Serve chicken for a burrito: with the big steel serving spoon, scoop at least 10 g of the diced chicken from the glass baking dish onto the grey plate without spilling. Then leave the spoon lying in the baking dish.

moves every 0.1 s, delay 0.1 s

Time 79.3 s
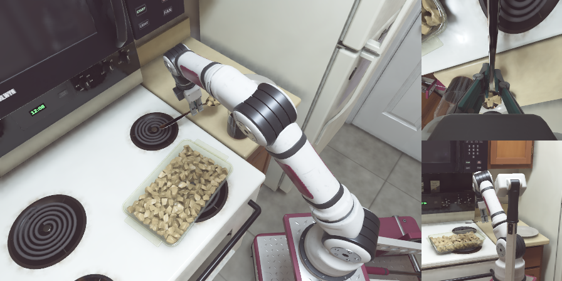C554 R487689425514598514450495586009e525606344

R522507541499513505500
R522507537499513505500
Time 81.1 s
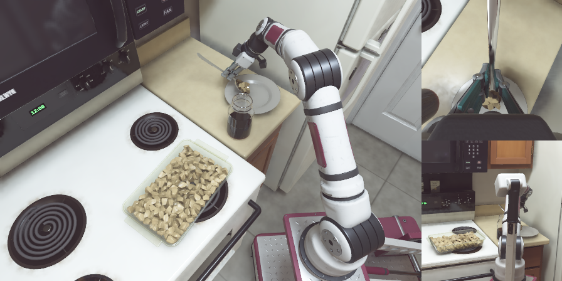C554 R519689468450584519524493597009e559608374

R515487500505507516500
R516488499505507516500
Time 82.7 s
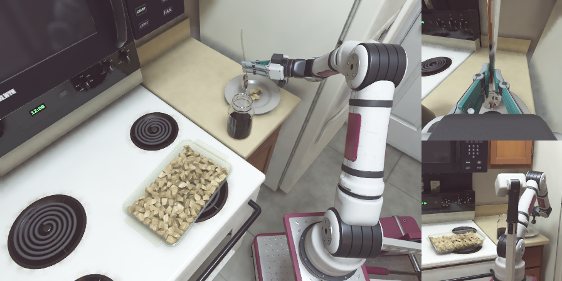C554 R535678466414526543544497590009e588603373

hold
hold
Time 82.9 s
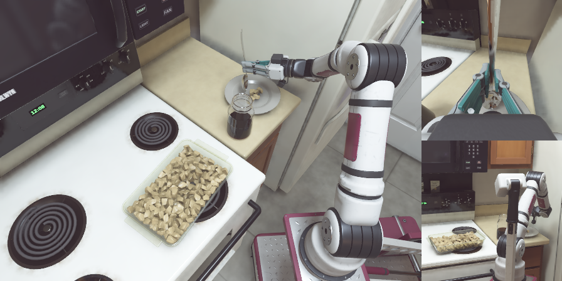C554 R535678466414526543544497590009e588603373

R501498498
R500498497
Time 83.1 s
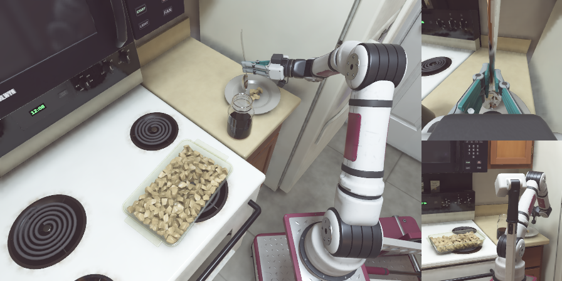C554 R535678466414526543544497590009e588603373

hold
hold
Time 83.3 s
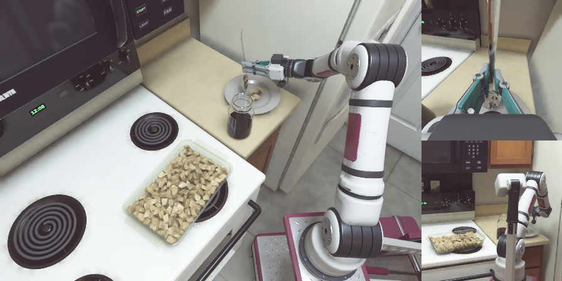C554 R535678465414526543544497590009e588602373

hold
R494488501499500497500
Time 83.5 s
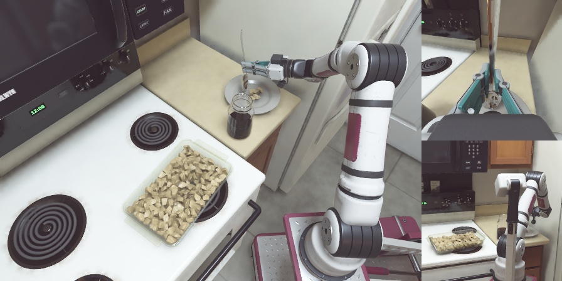C554 R535678465414526543544497590009e588602373

R486479502497499492500
R473477495497495488500
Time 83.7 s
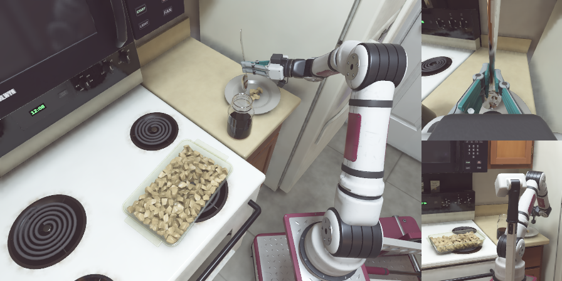C554 R534676466414528543544497590009e587602372

R464481486497492486500
R460488477498490486500
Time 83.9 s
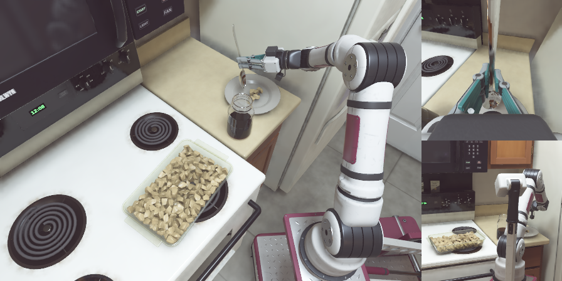C554 R526671465416539537539496592009e581597367

R461493471499488486500
R462495467499487486500
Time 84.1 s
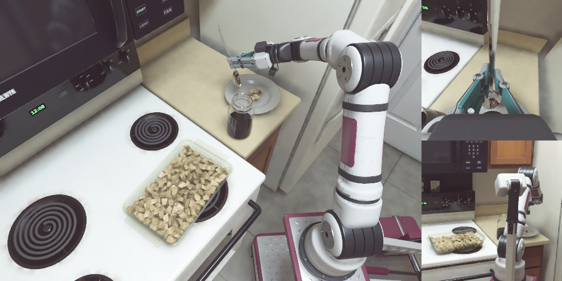C554 R517669459418549530531494595009e576595364

R463493464500487486500
R466493462501487486500
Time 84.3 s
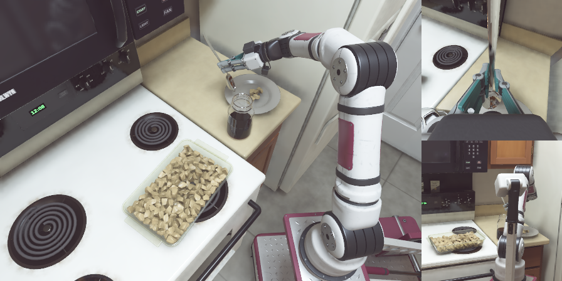C554 R509668452421558521520491598009e571593360

R468492460502487487500
R470493459503487487500
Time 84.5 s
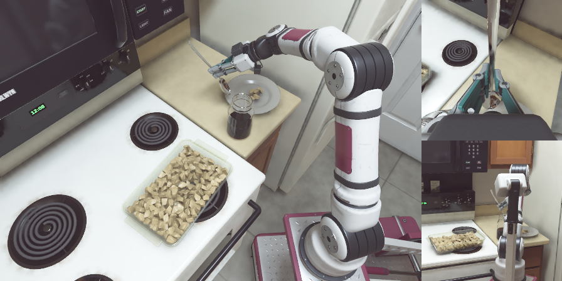C554 R501667444426566515510489599009e568591356

R472494457504487486500
R475495456504487486500
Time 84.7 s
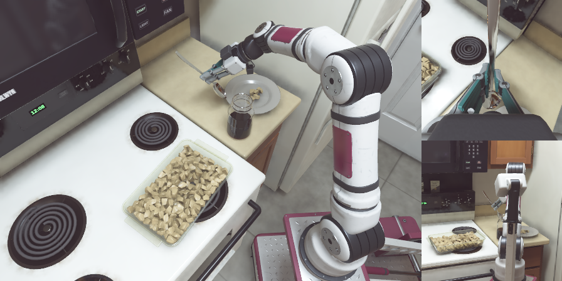C554 R496667437430571510501487599009e566590353

R477496455504487487500
R480498454504487487500
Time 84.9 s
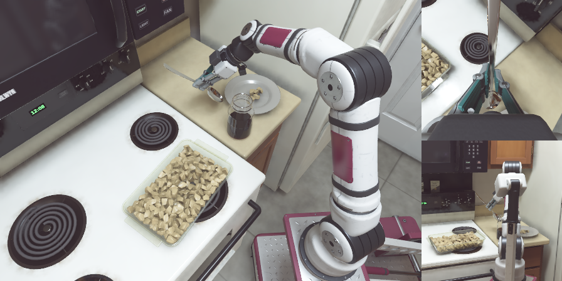C554 R490666428437578506490484598009e563588348

R482500454504487487500
R485501453504487487500
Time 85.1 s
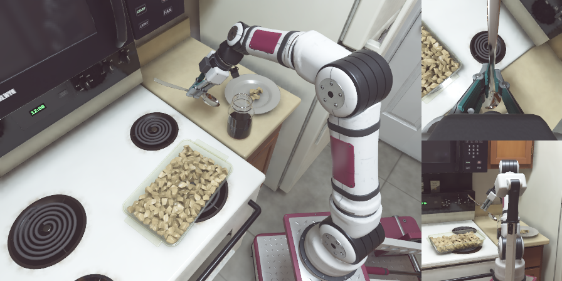C554 R484666416447585502476482596009e560586341

R487503453505487488500
R489505453505487488500
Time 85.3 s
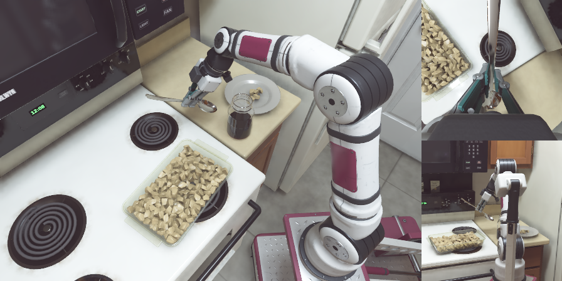C554 R481667406455589501465482592009e558585336

R491508453505487487500
R494510453506487487500
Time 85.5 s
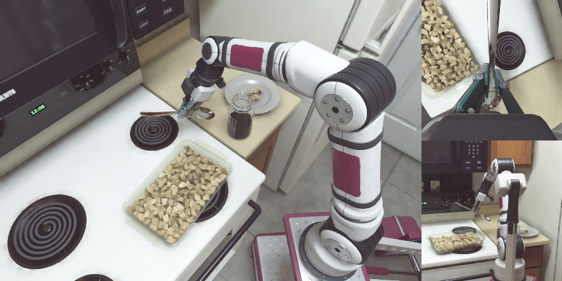C554 R479668398461592500458482589009e558584334

R496513453506487488500
R498515454506487488500
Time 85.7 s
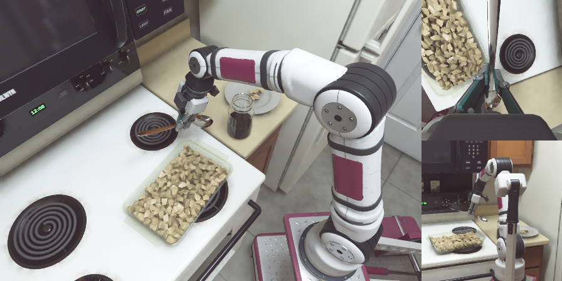C554 R477672385473596501445483582009e556583328

R499518454506487488500
R501520455506487488500
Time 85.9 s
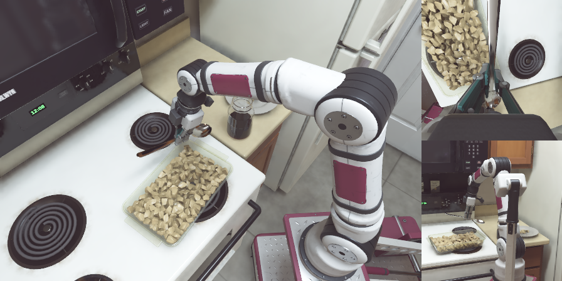C554 R476675375481598504436485575009e555583325

R503522456506488488500
R505521462506489490500
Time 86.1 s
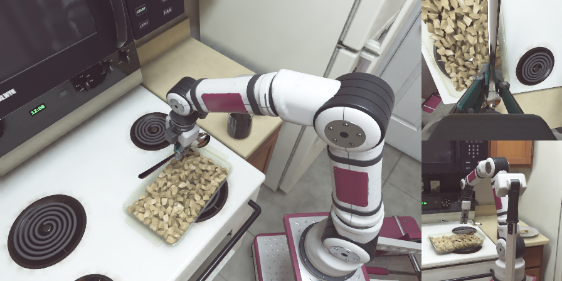C554 R476679368488599506429487569009e554583323

R505520468505490491500
R505515476504493493500
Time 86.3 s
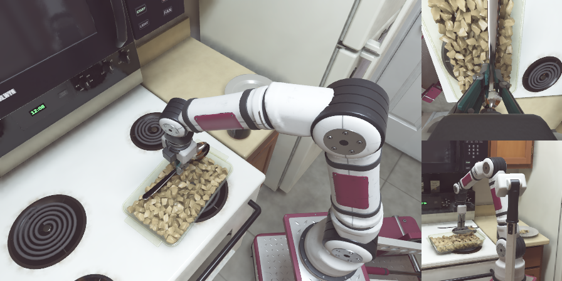C554 R477685358496599511421490561009e551584320

R504510483503495495500
R502504491
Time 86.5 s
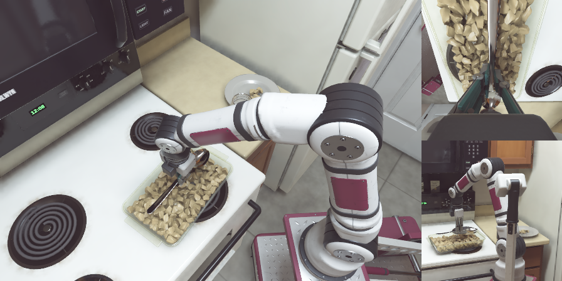C554 R477688354500599513419492558009e550584319

hold
hold
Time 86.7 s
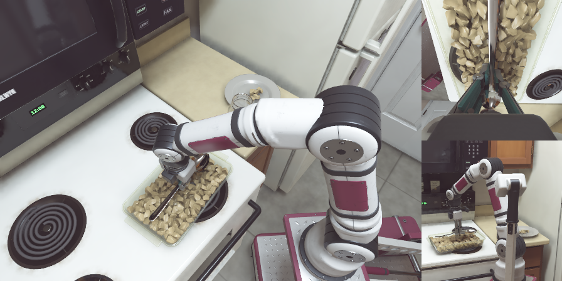C554 R478690352502599514417493556009e549584318

hold
hold
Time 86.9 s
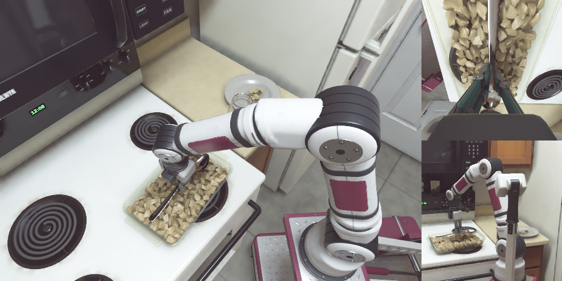C554 R477690352502599514417493556009e549584318

hold
R502498501
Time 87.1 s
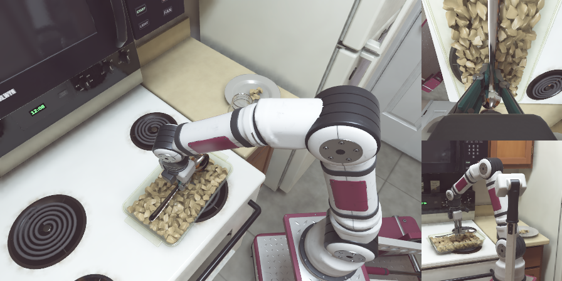C554 R477690352502599514417493556009e549584318

R502498502
hold
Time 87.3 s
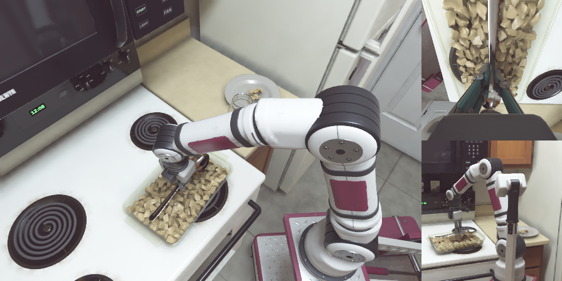C554 R478690352502599514417493556009e549584319

hold
hold
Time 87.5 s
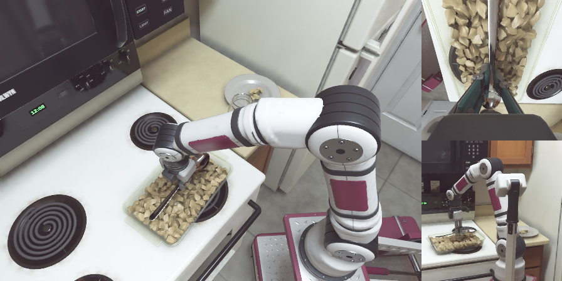C554 R478690352502599514417493556009e549584319

R501499500
R501501500
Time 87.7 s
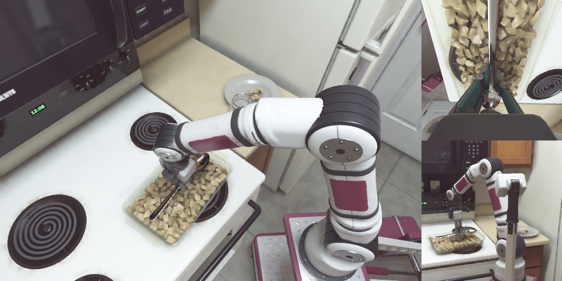C554 R478690352502599514417493556009e549584319

R501503500
R501504500
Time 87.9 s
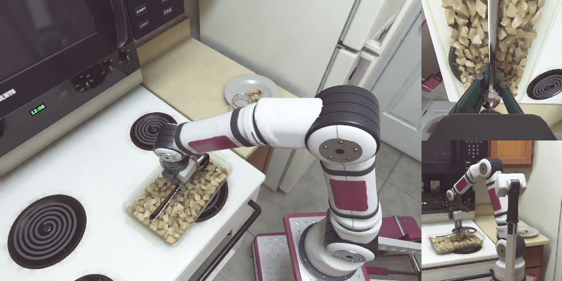C554 R478690352502599514417493556009e549584319

R501504500
R501504499
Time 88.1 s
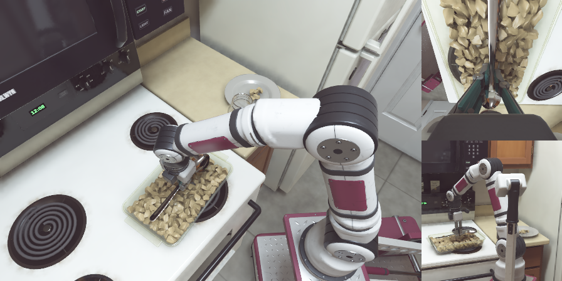C554 R478692352502599514417493556009e548584319

R501504499
R501504500
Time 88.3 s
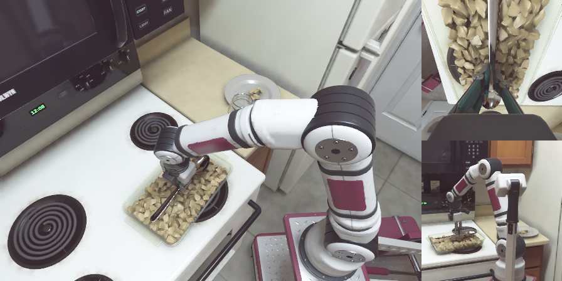C554 R478693352502599514417494556009e547585319

R501503501
R501503500
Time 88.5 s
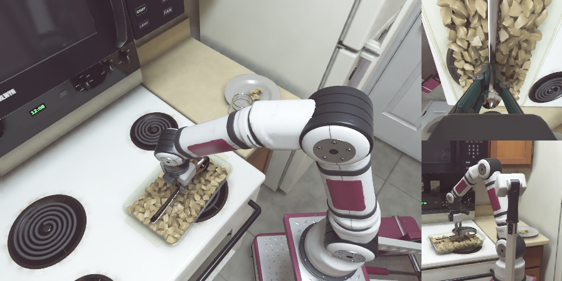C554 R478694352502599514417494556009e547585319

R501504500
R501505500
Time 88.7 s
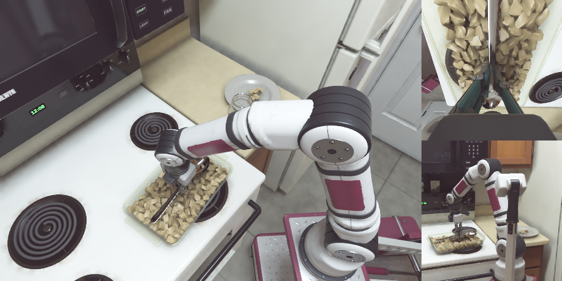C554 R478696352502599514417493556009e546585319

R501497500
hold
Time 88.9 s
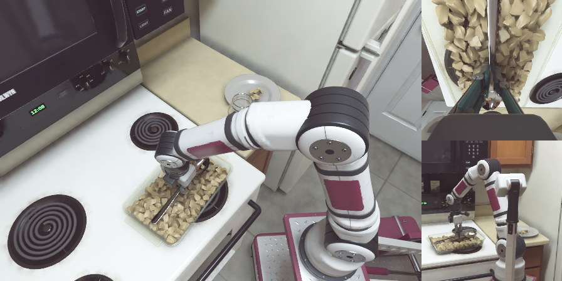C554 R478697352502599514417494556009e546586319

hold
hold
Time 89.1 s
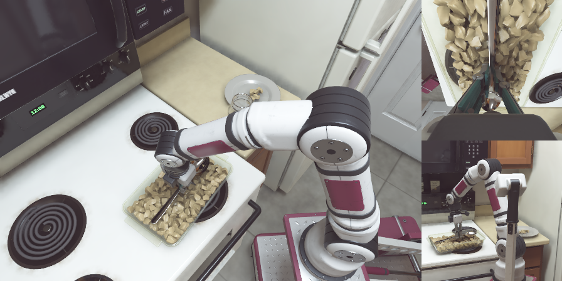C554 R478696352502599514417493556009e546585319

hold
hold
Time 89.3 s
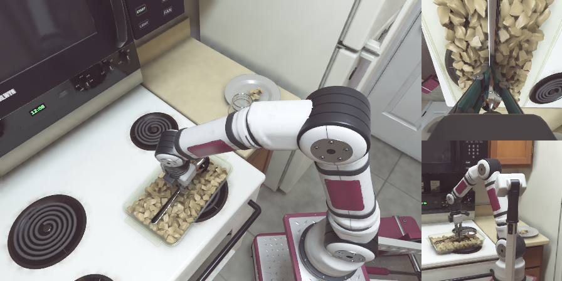C554 R478696352502599514417493556009e546585319

R501498500500500500510
R501498500500500500507
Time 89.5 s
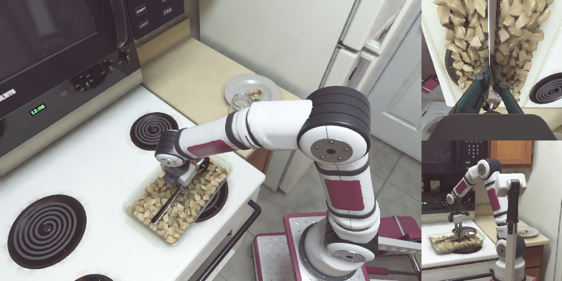C554 R478696352502599514417493556009e546585319

hold
hold
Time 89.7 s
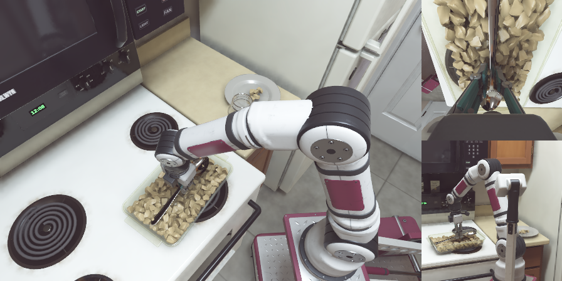C554 R478696352502599514417494556017e546585319

R501498500500500500509
hold
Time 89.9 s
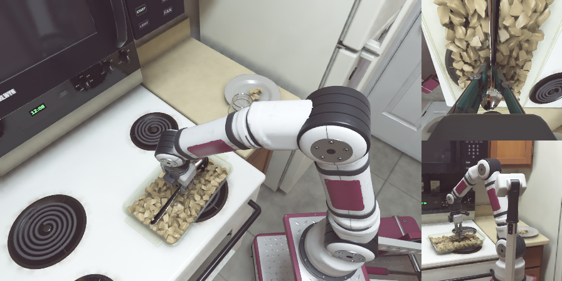C554 R478696352502599514417494556016e546585319

hold
R501498499
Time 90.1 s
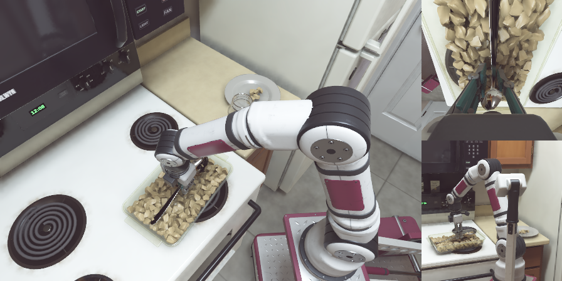C554 R478695352502599514417494556025e546585319

R501497499
R501490499
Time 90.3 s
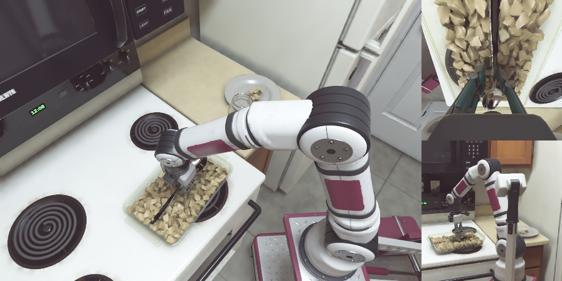C554 R478695352502599514417494556025e546585319

R501480498500500500517
R502469495
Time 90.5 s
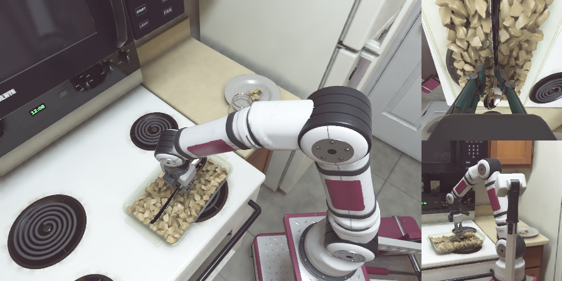C554 R478694352502599514417494556025e547585319

R505462492500500500537
R508458490
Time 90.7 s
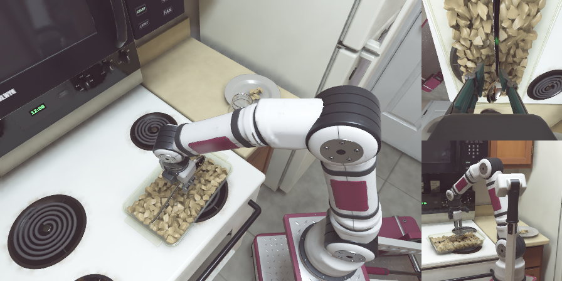C554 R478688351502599514417494556039e550584318

R509458490500500500519
R509463491
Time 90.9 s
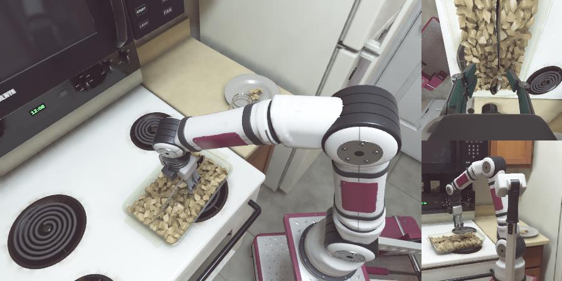C554 R480677348501599514417493556066e558581315

R508468492500500500511
R506476493
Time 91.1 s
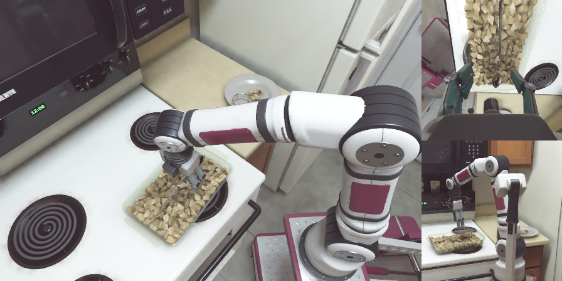C554 R481669346501599514417493556080e562580313

R504482495
R503489498
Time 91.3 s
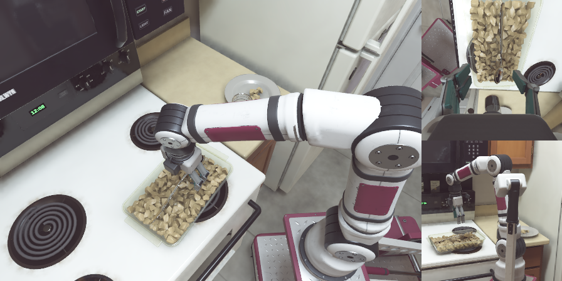C554 R482665345501599514417493556084e564579313

hold
hold
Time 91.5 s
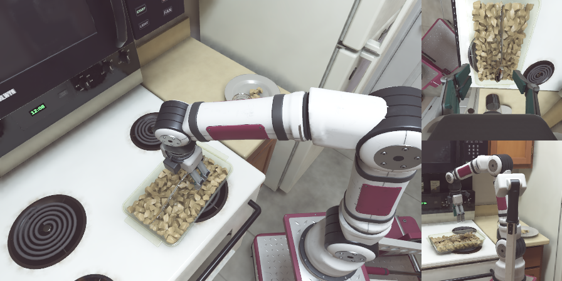C554 R483663344501599514417493556084e564579313

hold
hold
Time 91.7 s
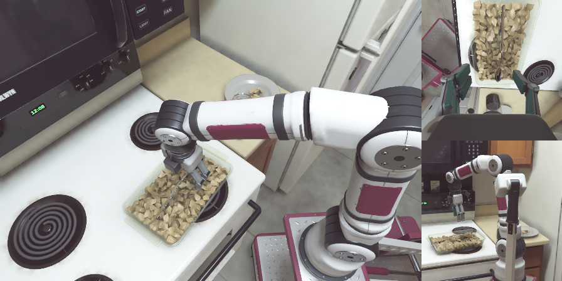C554 R483663345501599514417493556084e564579313

hold
hold
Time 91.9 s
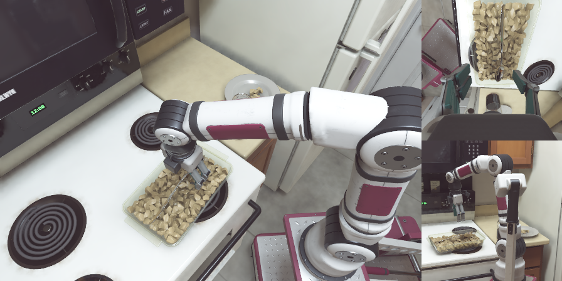C554 R483663345501599514417493556084e564579313

hold
hold
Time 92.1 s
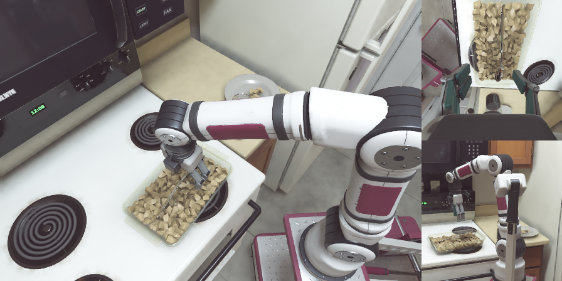C554 R483663345502599514417493556084e564579313

hold
hold
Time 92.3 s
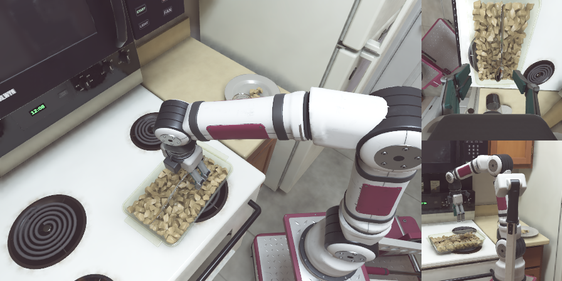C554 R483663345502599514417493556084e564579313

hold
hold
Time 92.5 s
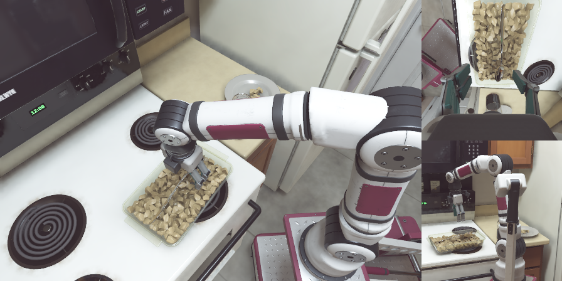C554 R483663345502599514417493556084e564579313

hold
hold
